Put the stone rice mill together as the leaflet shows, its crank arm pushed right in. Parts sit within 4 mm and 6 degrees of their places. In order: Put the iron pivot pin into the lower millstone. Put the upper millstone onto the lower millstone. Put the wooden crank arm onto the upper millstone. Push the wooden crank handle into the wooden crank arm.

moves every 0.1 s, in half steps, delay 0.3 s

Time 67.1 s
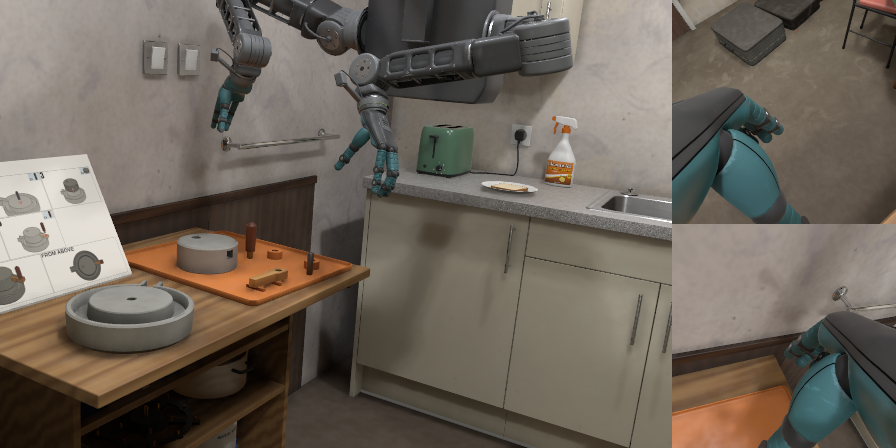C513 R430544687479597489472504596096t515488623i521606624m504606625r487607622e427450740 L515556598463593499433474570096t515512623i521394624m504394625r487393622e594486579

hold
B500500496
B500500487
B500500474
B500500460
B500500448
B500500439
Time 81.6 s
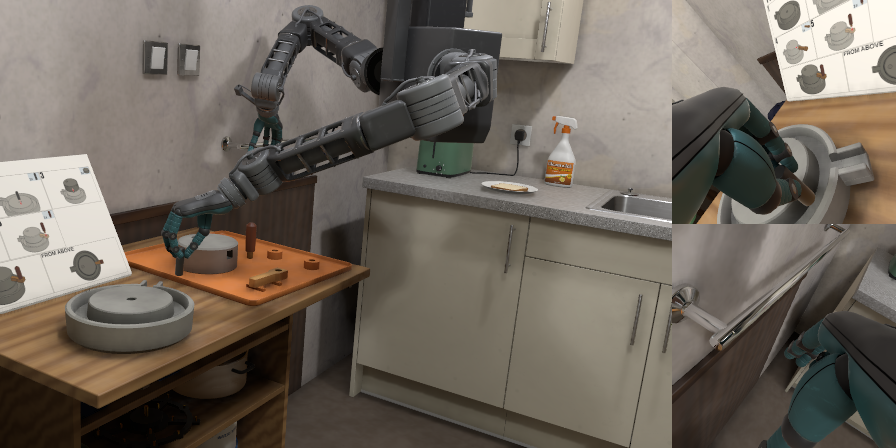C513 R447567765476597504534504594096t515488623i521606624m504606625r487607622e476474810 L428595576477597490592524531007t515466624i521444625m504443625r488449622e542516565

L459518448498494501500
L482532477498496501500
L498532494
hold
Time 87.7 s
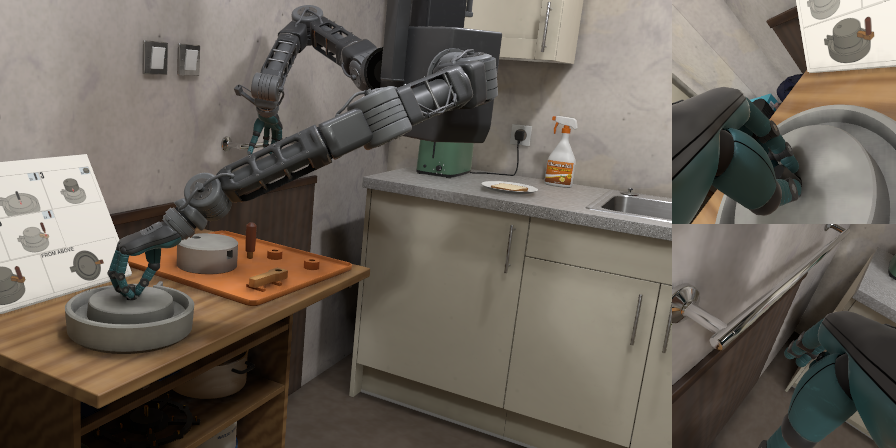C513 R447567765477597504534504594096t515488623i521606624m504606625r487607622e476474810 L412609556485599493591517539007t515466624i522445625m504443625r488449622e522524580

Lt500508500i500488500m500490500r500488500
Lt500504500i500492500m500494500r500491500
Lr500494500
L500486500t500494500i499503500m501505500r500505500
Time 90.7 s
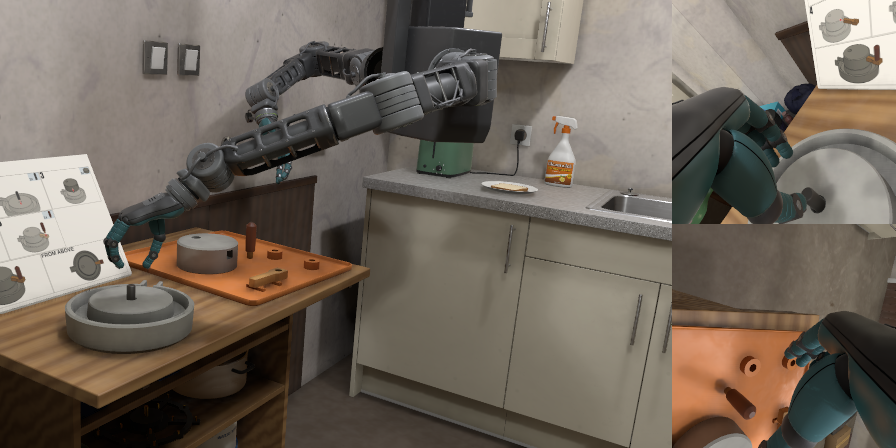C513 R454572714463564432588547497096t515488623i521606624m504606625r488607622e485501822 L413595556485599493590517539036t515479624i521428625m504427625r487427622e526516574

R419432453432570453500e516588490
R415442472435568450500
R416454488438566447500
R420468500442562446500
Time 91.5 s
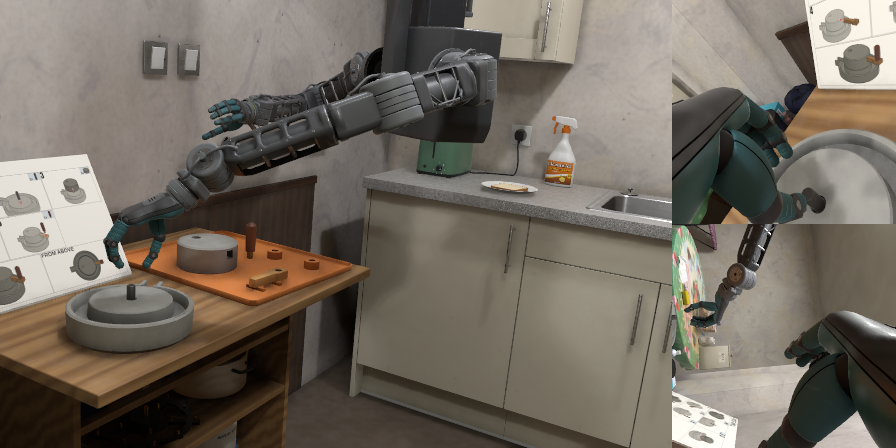C513 R422545694425539447529448420096t515488623i521606624m504606625r488607622e490533819 L413595556485599493590517539036t515479624i521428625m504427625r487427622e526516574

R469532508464538451500
R479536505472532455500
R485536501476526460500
R493532498480522467500
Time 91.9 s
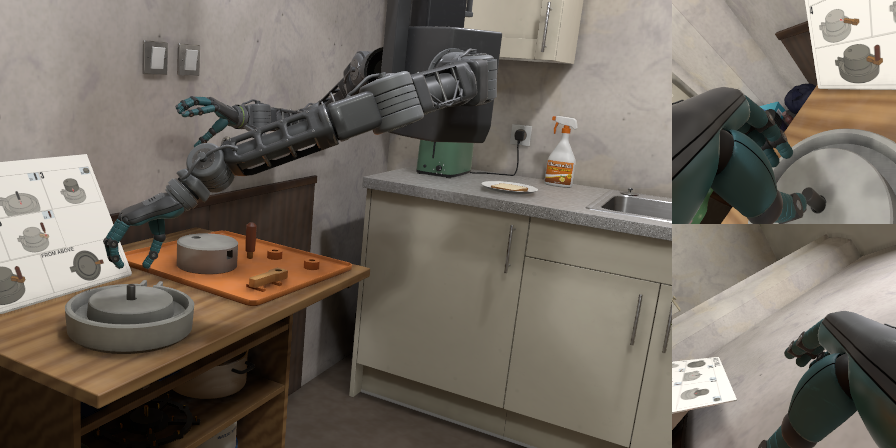C513 R409548697427554458476422442096t515488623i521606624m504606625r487607622e492547812 L413595556485599493590517539036t515479624i521428625m504427625r487427622e526516574

R499528496486518471500
R501522497490514478500
R499516498493508485500e499510490
R501510497495504491500e497504497
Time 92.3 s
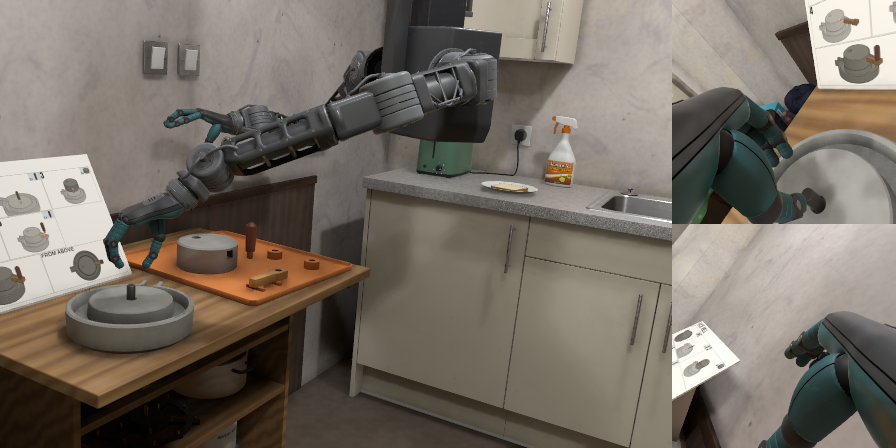C513 R406557698438567460442426465096t515488623i521606624m504606625r487607622e493556805 L413595556485599493590517539036t515479624i521428625m504427625r487427622e526516574

R500504500
hold
R500500500
hold
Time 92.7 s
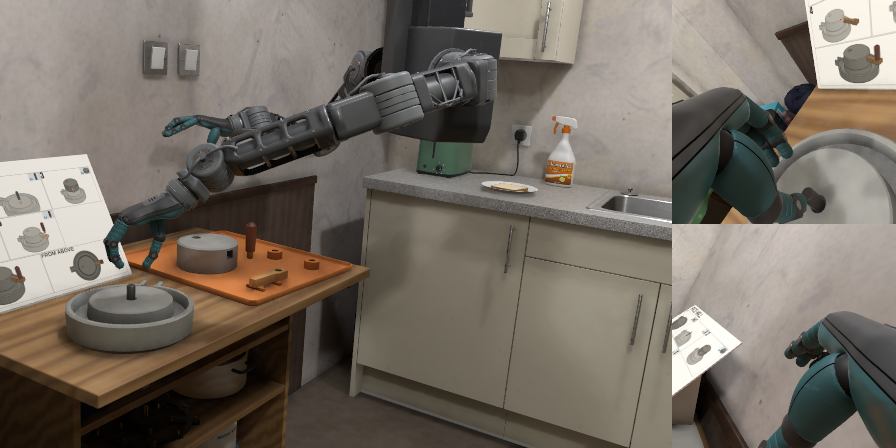C513 R407560697444573460431432474096t515488623i521606624m504606625r488607622e493559802 L413595556485599493590517539036t515479624i521428625m504427625r487427622e526516574

B500500501
B500500510
B500500526
B500500543
B500500555
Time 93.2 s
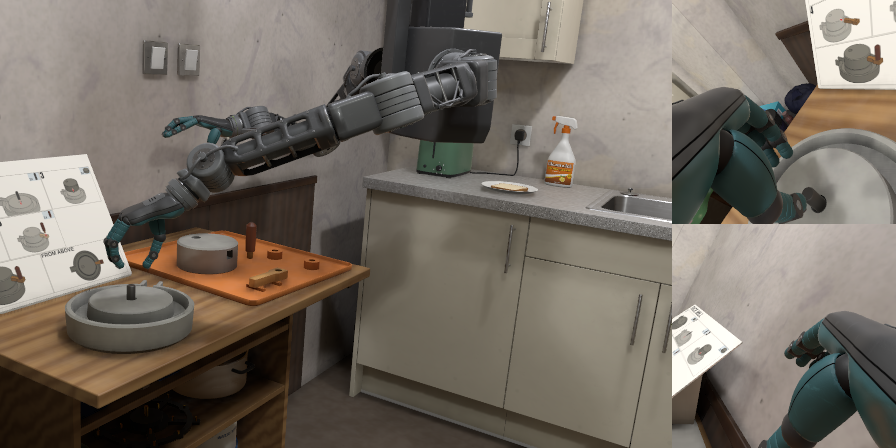C513 R407561697444573460431433474096t515488623i521606624m504606625r487607622e492559802 L413595556485599493590517539036t515479624i521428625m504427625r487427622e526516574

B500500563
B500500564
B500500558
B500500546
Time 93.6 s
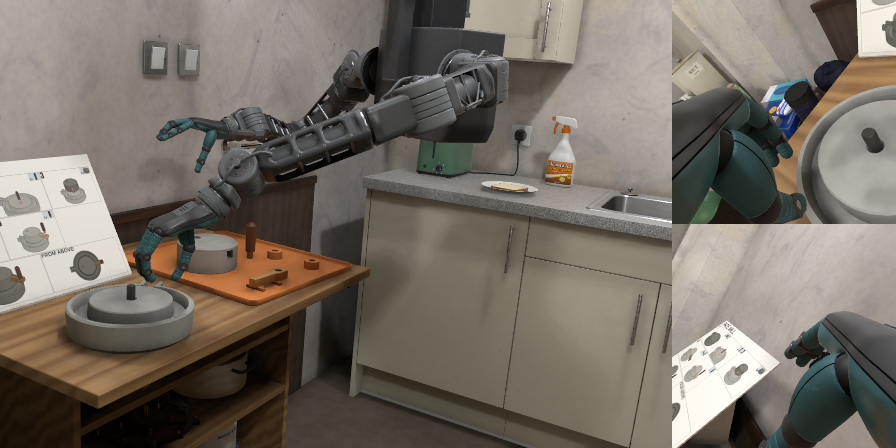C513 R408561676450573453435432465096t515488623i521606624m504606625r487607622e481559794 L434595537486599491584517551036t515479624i521428625m504427625r487427622e541516571

B500500531
hold
hold
hold
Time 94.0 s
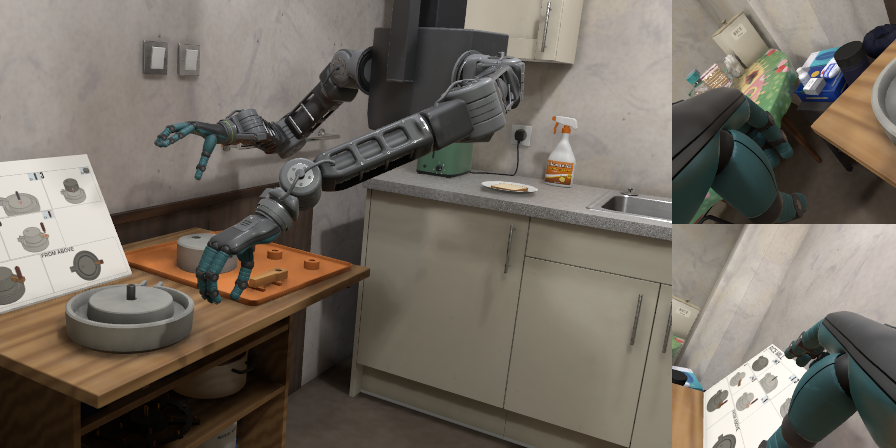C513 R414561652458573445442433455096t515488623i521606624m504606625r488607622e466559779 L462595519488599489575517564036t515479624i521428625m504427625r487427622e563516570

R504504507497502491500t500511501i500489501m500488500r500488500 L498498526509498501500t500513500i500487500m500487500r500487500 B500500501
R509510514491506480500 L499496553518494504500t500519500i500482500m500482500r500485500
R513516521489508472500t500512501i500489500m500488500r500489500 L496494577523492505500t500516500r500486500
R515518525487508468500t500505500i500496500m500495500 L496494588527492506500r500492499
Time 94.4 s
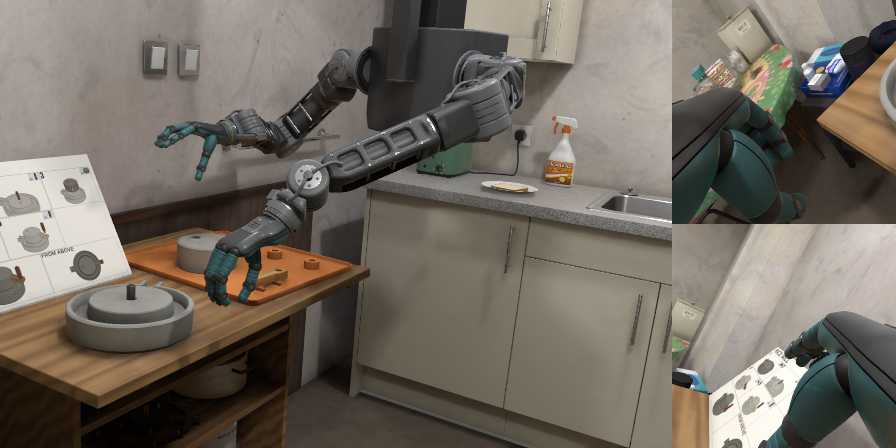C513 R414561651459573445441433455096t515489623i521605624m504606625r488606622e464559777 L463595519488599489574516565037t515479624i521427625m504427625r487427622e566516570

R515518527487510467500t500505500i500498500m500499500r500497500 L493492593530492507500e521492493
R517518526486510465500t500514501i500493501m500497500 L496494594532490506500e517494494
R517518524484510465500t500505500i500497500m500498500 L494494595532490506500e516500497
R515518525485510467500t500497500i500501500m500499500 L494494595532492506500e514502497
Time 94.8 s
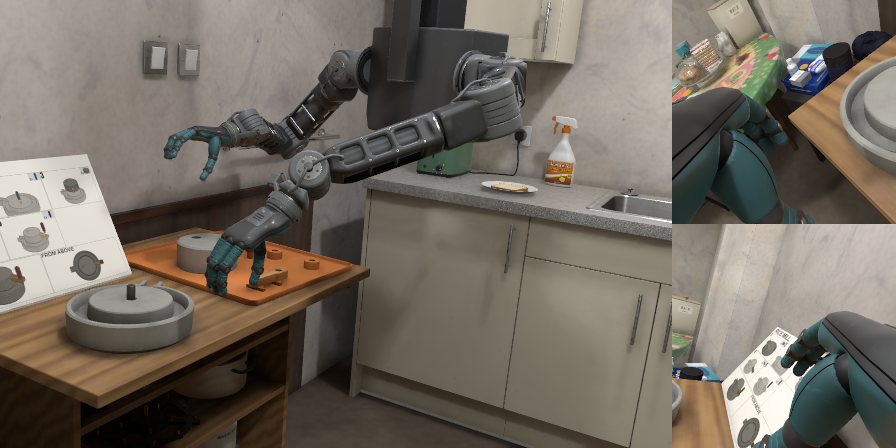C513 R418564655472575440426444464075t515502625i521592625m504592625r488593622e468559780 L462594536483598506569507572072t515497624i521410625m504410625r487410622e571516568

R515520527487510467500 L494494595530492507500
R515520527487508467500 L494496595529492505500
R515518527487508467500 L496496594531492504500
R515518525487510467500 L496496594532492506500
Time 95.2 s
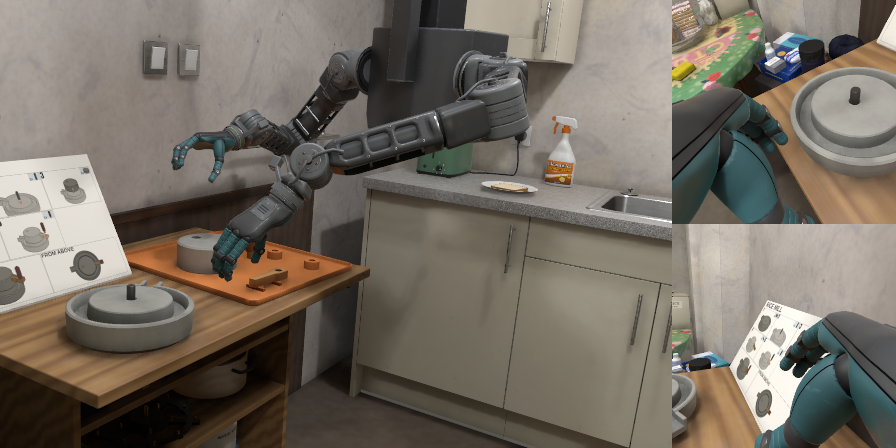C513 R422568660487573433411461475069t515506625i521590626m504590625r488592622e474560784 L461593557477594527564494577073t515497624i521410625m504410625r487409621e574515567

R517520524487510467500 L496496594530490507500e501512502
R517520526487510467500 L496498594530490507500
R515520527487510467500e527490523 L494496595530492507500
R515520527485510467500 L494498595532492506500
